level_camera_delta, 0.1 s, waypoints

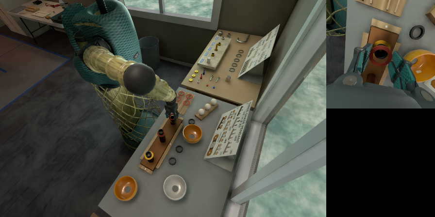R -29 1015 689, 1 100 0, 87 -1 -50, 54. Base. Camera 1144, -8 80 60, 100 10 0

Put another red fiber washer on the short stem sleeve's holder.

R502503503501500500490 B500500500
